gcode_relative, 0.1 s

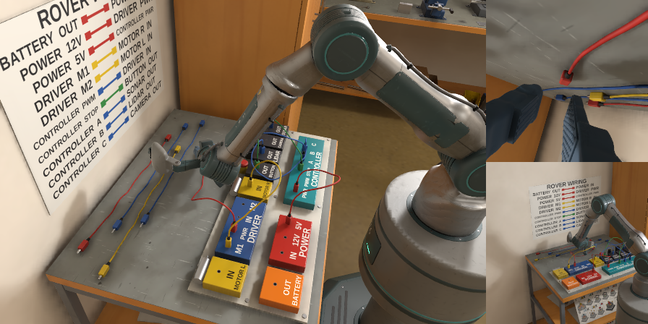R 693 -79 49, 48 -72 -50, 83 55 0, 26. Base. Camera 391 710 726, 16 -75 -65, -97 -25 5

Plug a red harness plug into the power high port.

G91 G1 X3.7 Y-6.0 Z-5.7 A-0.1 B0.0 C-0.5 S20.2
